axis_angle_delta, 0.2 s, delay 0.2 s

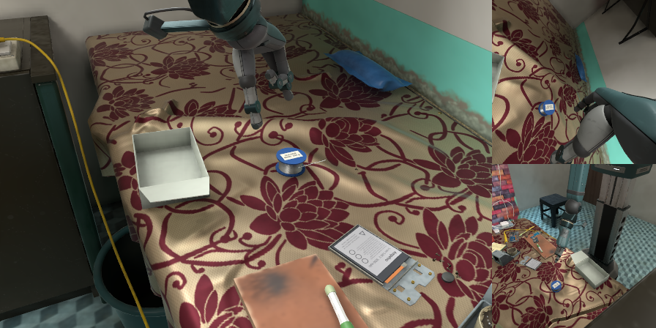R 625 151 168, 18 -23 -96, 81 59 1, 57, tips 15 -2 125, 15 96 126, 6 44 74. Camera 378 -315 424, 33 76 -56, 92 -40 1

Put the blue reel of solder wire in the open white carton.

position: 6.6 4.0 -5.5; rotation: -0.45 -0.27 0.85 7.8; gripper: 5.7; thumb: 0.0 0.0 0.0; index: 0.0 0.0 0.0; middle: 0.0 0.0 0.0
